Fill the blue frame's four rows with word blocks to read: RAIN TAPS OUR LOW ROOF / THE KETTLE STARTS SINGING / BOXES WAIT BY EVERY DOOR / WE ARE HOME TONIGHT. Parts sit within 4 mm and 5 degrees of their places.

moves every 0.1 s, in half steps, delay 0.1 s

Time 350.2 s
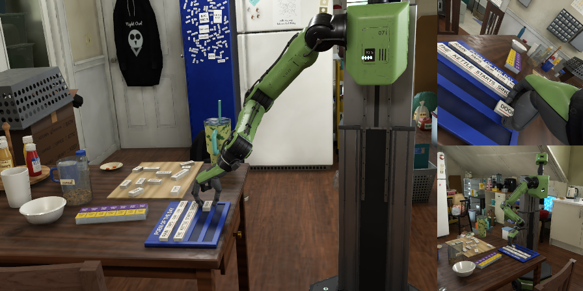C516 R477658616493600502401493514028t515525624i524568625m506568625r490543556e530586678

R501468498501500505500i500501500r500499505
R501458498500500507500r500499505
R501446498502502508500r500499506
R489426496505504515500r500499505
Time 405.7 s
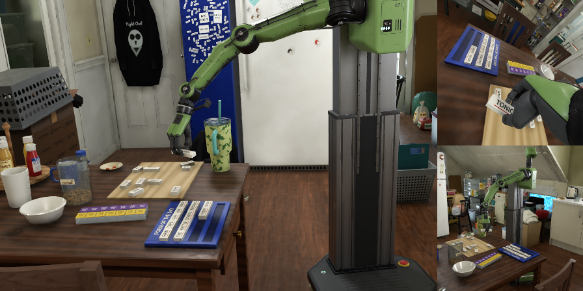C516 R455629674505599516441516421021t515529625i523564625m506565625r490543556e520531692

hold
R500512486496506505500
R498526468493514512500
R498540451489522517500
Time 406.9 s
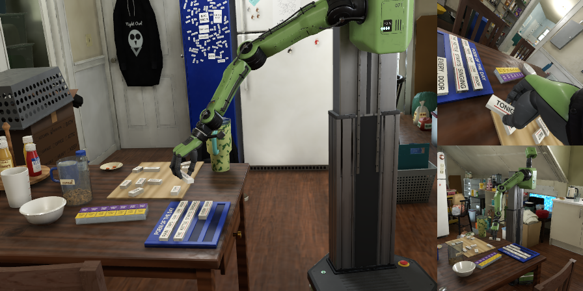C516 R457644648484599502413487452021t514528625i523564625m506565625r490543556e526547690

R534512429490536507500
R542508429492536506500
R548504427492536503500t502514496i499493498m500493497
R551502425493536500500
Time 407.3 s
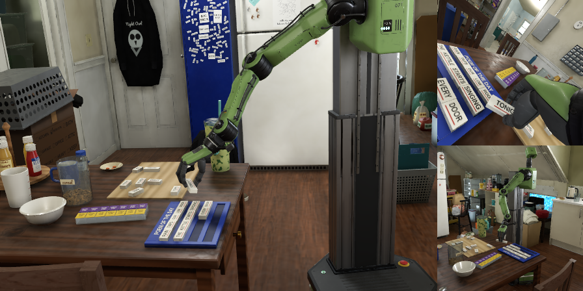C516 R464647633479598500405479477021t514528625i523564625m506565625r490543556e530556684

R558500425493536497500
R565502425496536493500
R568504426496534491500
R558512440497526488500
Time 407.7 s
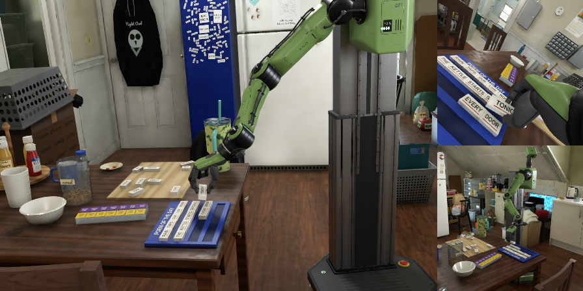C516 R476648618480598500402480503021t514528624i523564625m506565625r490543556e537566674

R546522457497518488500
R529526478498510489500
R515524490
R505514497499500496500
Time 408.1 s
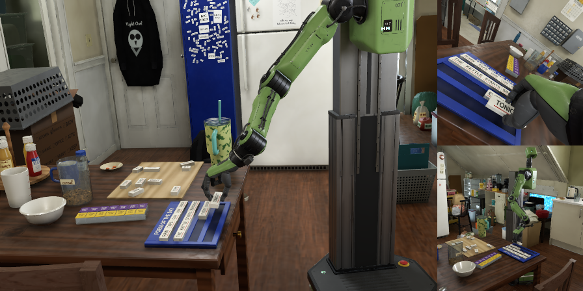C516 R486652608488599501402488517021t514528625i523564625m506565625r490543556e543572664

R502506499499500498500
hold
hold
R498508501503502498500
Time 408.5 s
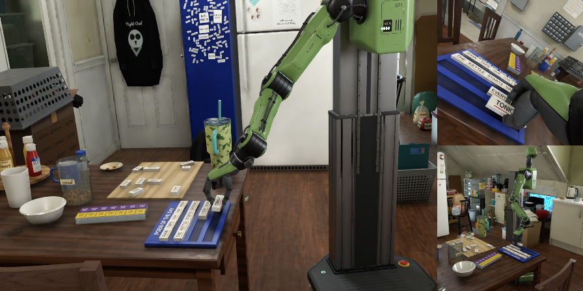C516 R487654608490599500402490518021t514528624i523564625m506565625r490543556e544572663

R497518499506504494500
R499522498506504494500
R501516497502502496500
R500508500
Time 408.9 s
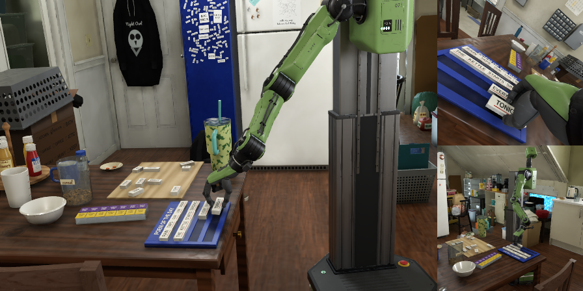C516 R487657608493600503402493520021t514528624i523564625m506565625r490543556e546573658

R499506503499500498500
hold
hold
R502500499
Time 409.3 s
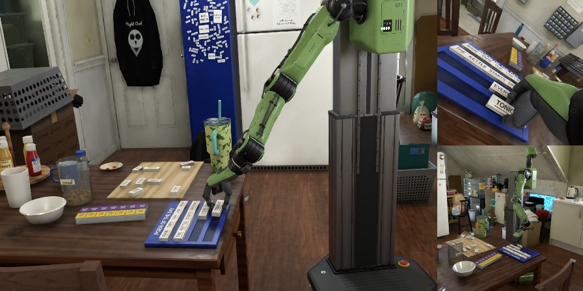C516 R486658608494600503402494520021t514528625i523564625m506565625r490543556e547573656

R504500499
hold
R504502502
R502502503
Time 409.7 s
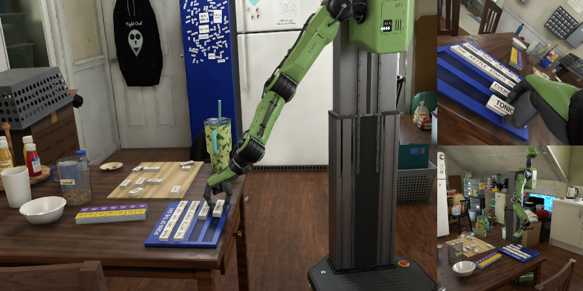C516 R487658608494600503402494520021t514528624i523564625m506565625r490543556e547573657

R502502506
hold
hold
hold
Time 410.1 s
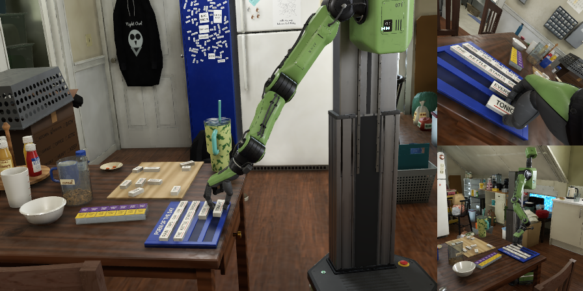C516 R487658608494600503402494520021t514529624i523564625m507565625r490543556e547573657

R501500504t501507499i500496500m500497499
Rt500501500i500500501m500499500
Rt500498500i500501500m500501500
Rt500497500i499502499m500502500
Rt500496500i500503499m500503499
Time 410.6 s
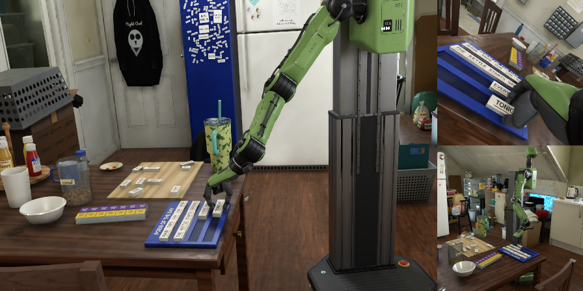C516 R487658608494600503402494520024t515528624i523566626m507567626r490543556e547573657

hold
R501500502500500500500t499496500i500501500
Rt499496500
Rt499496500
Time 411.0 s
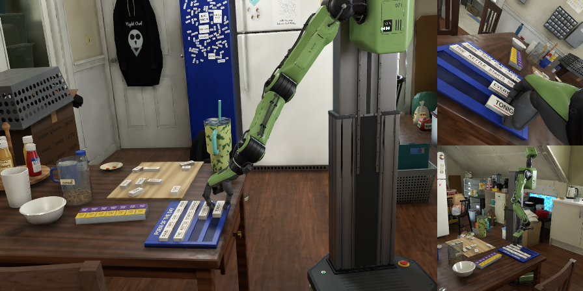C516 R487658608494600503402493520028t515526624i523569625m507569625r490543556e547573657

hold
R500498500t499497501
R502494499501500502500t499497501
R500488500m500499501
R500478500501498504500t501500500r500499502
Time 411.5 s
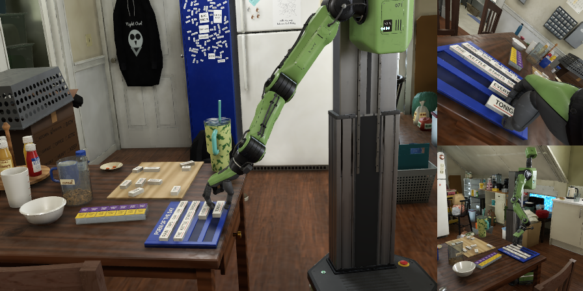C516 R488658608494600503402493520032t514522625i523569626m507570625r490543556e547573658

R500468500502500506500t501502500r500498504
R501456502503500508500r500499505
R506448498504500509500m500501500r500499505
R534446489500500507500i501500500r500499505
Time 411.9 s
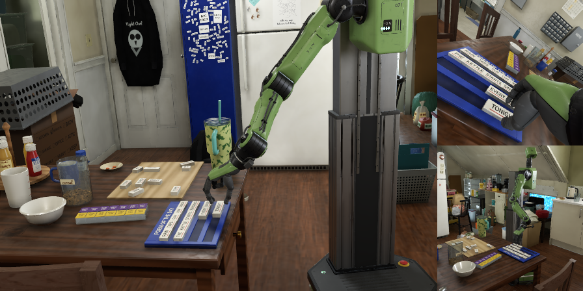C516 R487652608490599504403489520031t514523625i523569626m507569626r490542559e544572662

R568448479497502502500r500499505
R594462476493502497500
R605476478493502493500
R612486481492504488500
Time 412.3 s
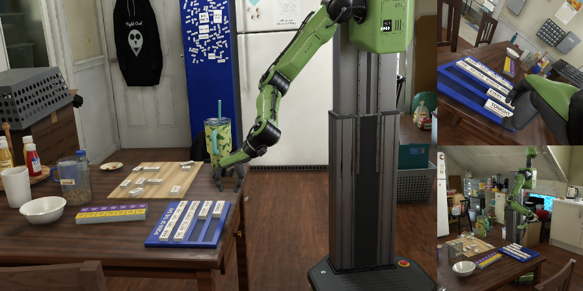C516 R499642605487599502403487520031t515524625i524569626m507570626r490540566e543572668

R612488483491504487500
R612488488490504485500
R611484491490504485500
R611478493489504483500
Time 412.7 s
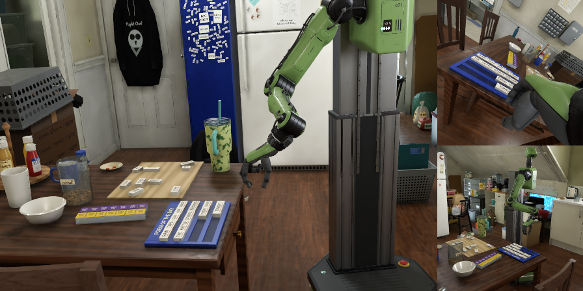C516 R524638602496600495403498524031t515524625i524569626m507570626r490540566e550578672

R611474498489506483500
R609472502489506483500
R606470504489506483500
R588470506490506485500
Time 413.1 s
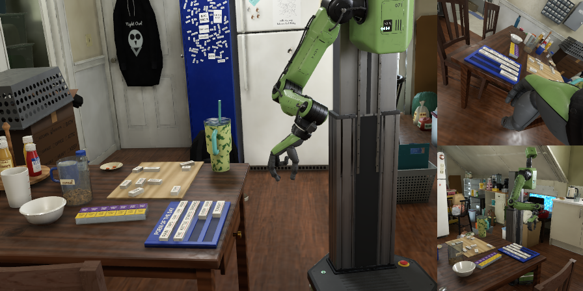C516 R547632602507599487404510527031t515524625i524569626m507570626r490540566e558583675

R567476506492506488500
R538488503497502492500
hold
hold
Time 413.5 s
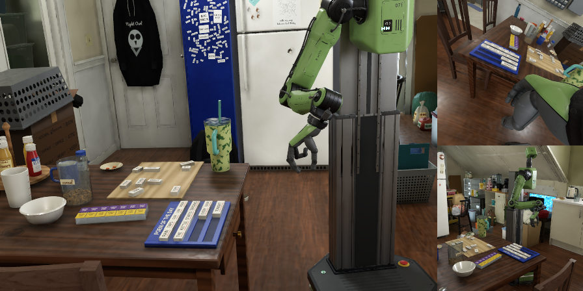C516 R558628603513598482406518529031t515524625i524569626m507570626r490540566e561585676

hold
hold
hold
B500500498
B502500490
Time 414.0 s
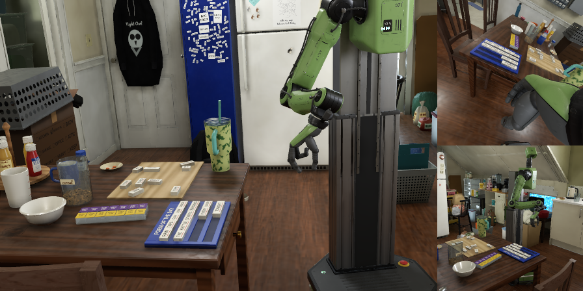C516 R559628602514598483406518529031t515524625i524569626m507570626r490540566e562585676

B504500477
B506500463
R498500501 B507500452
B509500442
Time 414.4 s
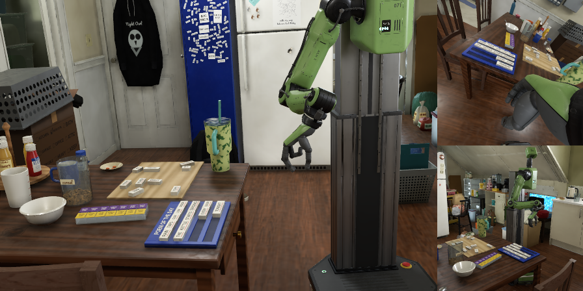C516 R552628607513598482408518536031t515524625i524569626m507570626r490540566e561585679

B510499433
R500500500500502500500 B511499426
R500500500 B512499421
B513499419
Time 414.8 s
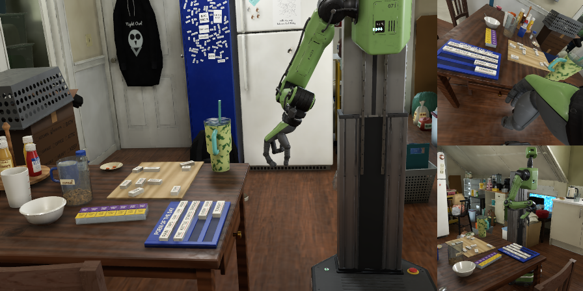C516 R537628622509598480417518553031t515524625i524569626m507570626r490540566e559585690

B514499416
B513499417
B513499419
B512499424
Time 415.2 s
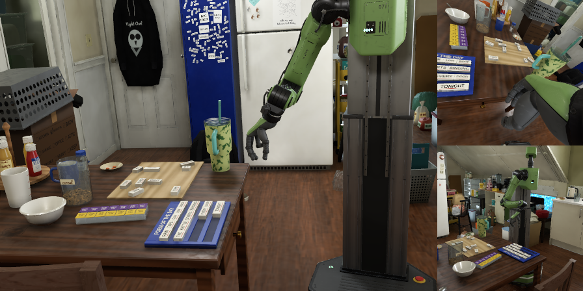C516 R522628645503598478434518573031t515524625i524569626m507570626r490540566e561585707

B511499431
B509499440
B508499450
B507500460
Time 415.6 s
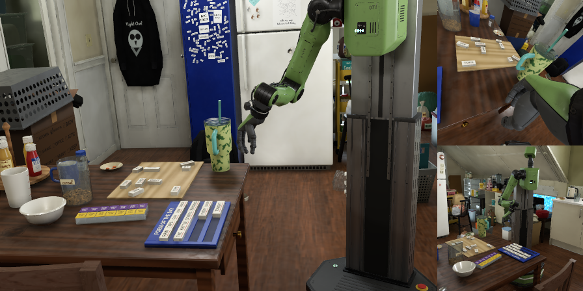C516 R515628663499598478448518583031t515524625i524569626m507570626r490540566e565585717

B505500472
B502500485
R500498498500498500500 B503500494
B509500495
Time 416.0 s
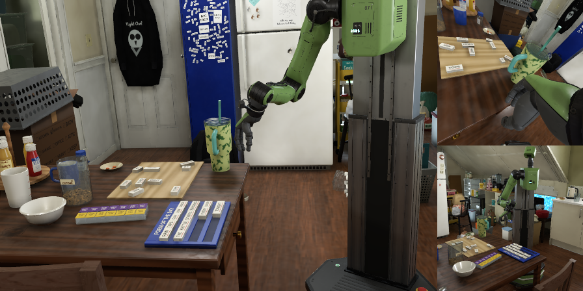C516 R513628669498598478453518586031t515524625i524569626m507570626r490540566e566585719

B520500489
B531499481
B542499473
B550498469
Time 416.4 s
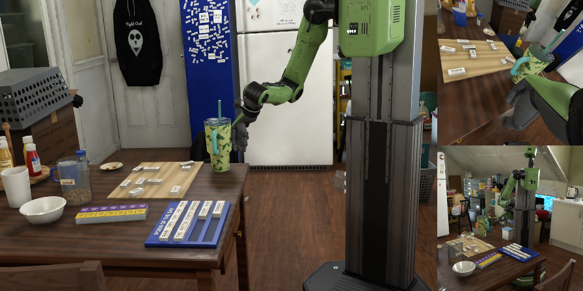C516 R508628666497597478455518587031t515524625i524569626m507570626r490540566e563585716

R498502500 B558498465
B564498461
B568497459
B571497456
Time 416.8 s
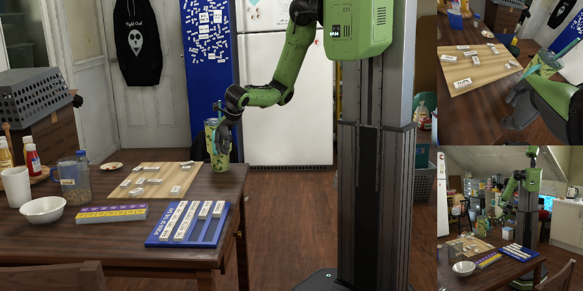C516 R491628662495598478464518592031t515524625i524569626m507570626r490540566e552585706

B572497456
B572497458
B569497458
B564497461
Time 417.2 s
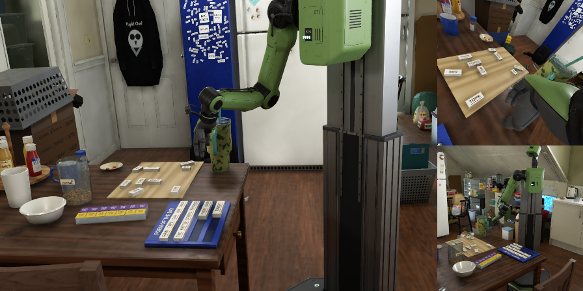C516 R470628658492598479476518595031t515524625i524569626m507570626r490540566e536585695

B559498464
B552498469
B543498475
B533499480
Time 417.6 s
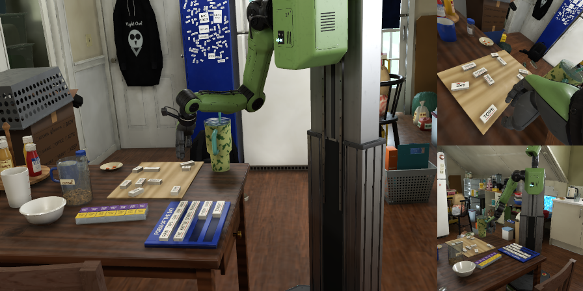C516 R453628658491598480486518597031t515524625i524569626m507570626r490540566e522585687

B523499488
B512499494
hold
R502498500
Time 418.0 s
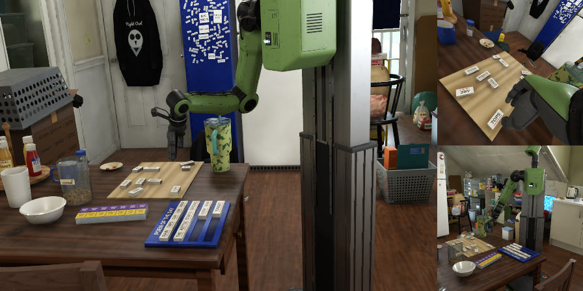C516 R447628657490598481489518598031t515524625i524569626m507570626r490540566e516585684

R502498500
hold
hold
B500500500
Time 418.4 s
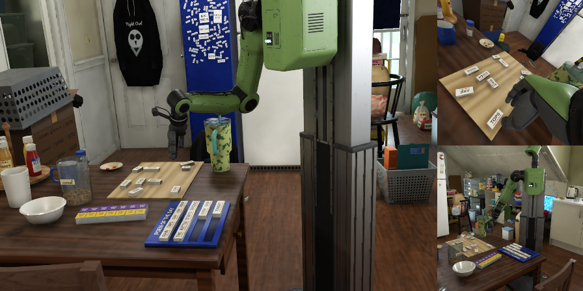C516 R447628657490598480489518598031t515524625i524569626m507570626r490540566e516585684

R500490500e500490500
R502472500e500474500
R500456500e498460500
R500446500e498454500
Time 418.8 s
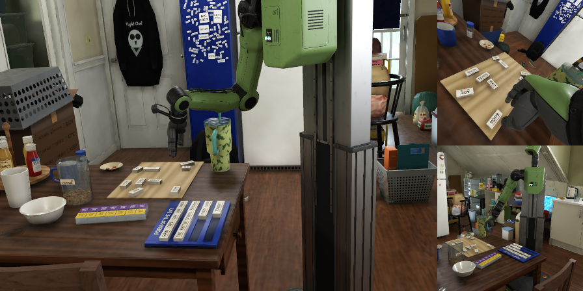C516 R447624657490598480489518598031t515524625i524569626m507570626r490540566e516583684

R500444500e498452500
R500448500e498452500
R500452500e500454500
R500456500e500454500
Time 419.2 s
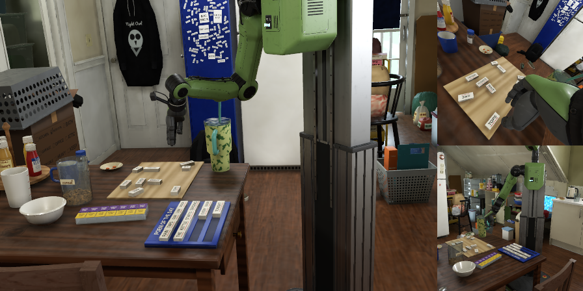C516 R447613657490598481489518598031t515524625i524569626m507570626r490540566e515573684

R500464500e502456500
R500480500e504470499
hold
hold
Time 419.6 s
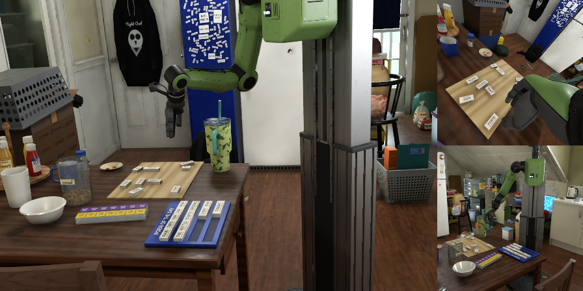C516 R447607657490598480489518598031t515524625i524569626m507570626r490540566e516564684

R500500500
hold
Ri500501500
R500510514502502500500
R502524532506504499500
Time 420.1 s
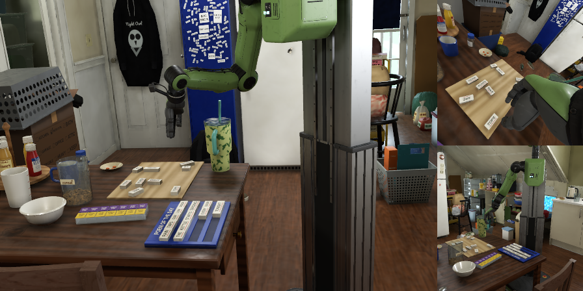C516 R447608657490598480489518598031t515524625i524569626m507570626r490540566e516564684

R502540555511506496500
R503550573513508496500
R505554584515510495500
R507552586515508495500
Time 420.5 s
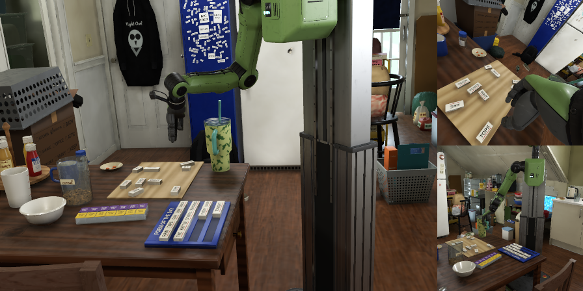C516 R448615668491599487493512599031t515524625i524570626m507570626r490540566e516562688

R508550588516508497500
R510548590514508498500
R512546591514508498500
R512544591514508498500
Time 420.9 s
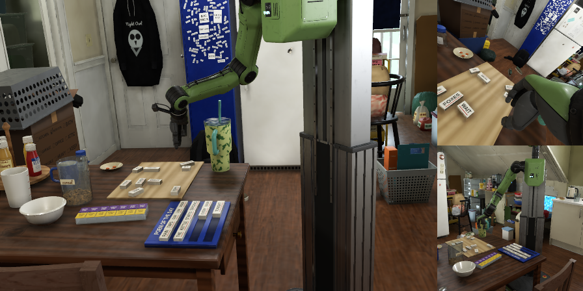C516 R449626686493600498500502600031t515524625i524570626m507570626r490540566e517559693

R512544591512508498500
R516546589510508498500
R519548586508506497500
R521554582506506497500
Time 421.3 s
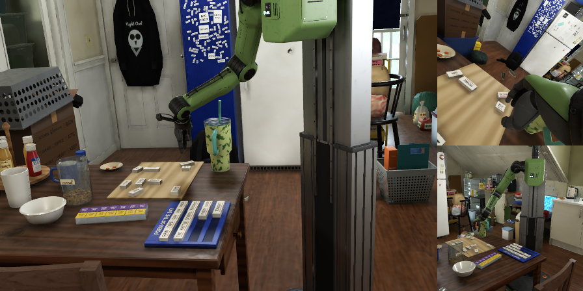C516 R452636705495600506505494600031t515524625i524570626m507570626r490540566e516557696

R517556562502506498500
R515552536497504496500
R508534513
R505514503
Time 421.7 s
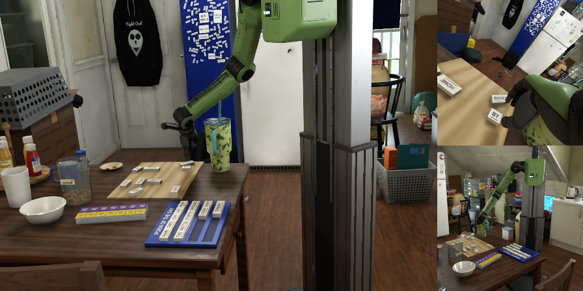C516 R456648718499600507509493599031t515524625i524570626m507570626r490540566e514558694

hold
hold
R488518502496502501500
R480536504494502499500
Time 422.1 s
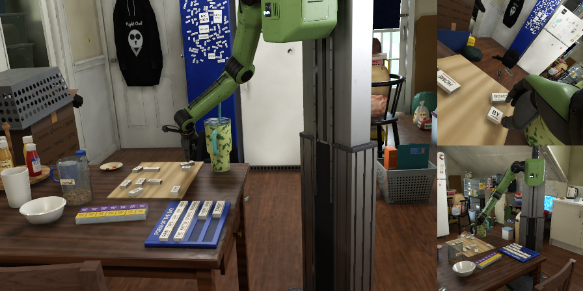C516 R456649718499600507509493599031t515524625i524570626m507570626r490540566e514558694

R482540501492502499500
R492530501494500499500
R500522502
R502518500496500499500
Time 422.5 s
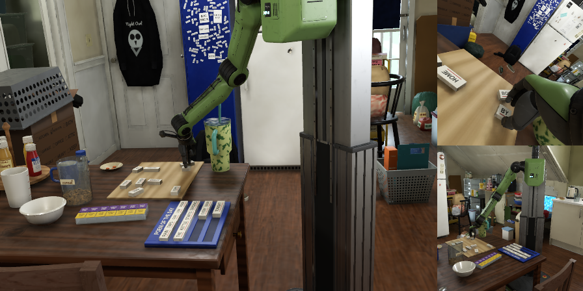C516 R453656718499600503510498599031t515524625i524570626m507570626r490540566e507560688

R502514500
R500510500498500500500
hold
hold
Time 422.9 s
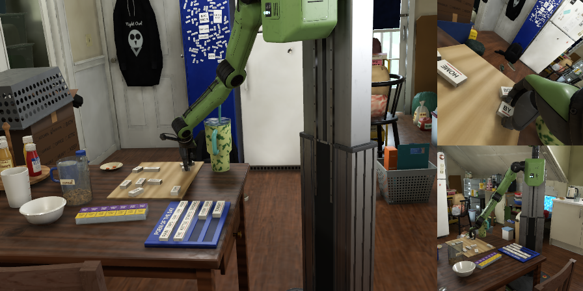C516 R453659718500600500510500600031t515524625i524570626m507570626r490540566e505561685

hold
hold
Rt500506500i500495500m500495500
Ri500494500m500494500
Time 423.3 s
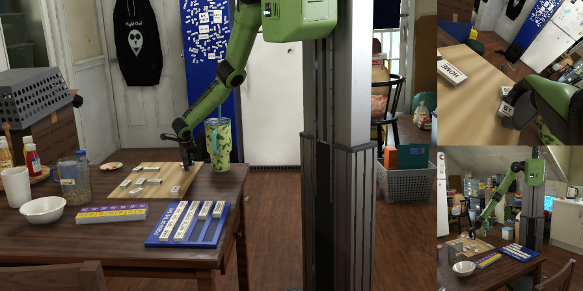C516 R453659718499600500510500600031t515524625i524570626m507570626r490540566e505561685

Rt500506500i500494500m500494500
Rt500502499i499499499m500498499
Rt501507498i499497499m499497498r500500499
Rt501512497i499495499m499495498r500500497
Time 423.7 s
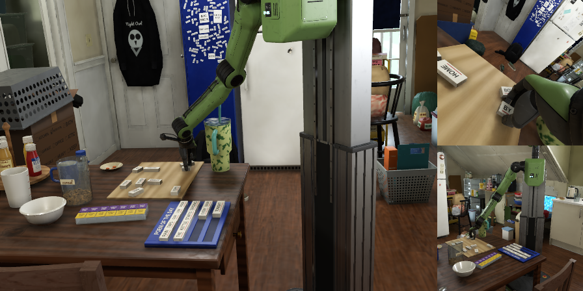C516 R453659719499600500510500600024t515527625i524565626m507565626r490540566e505561685

Rt501515496i499493499m499494498
R500496498i499493498r500500497
R500488498502500500500m500493498r500500497
R500478500504500501500
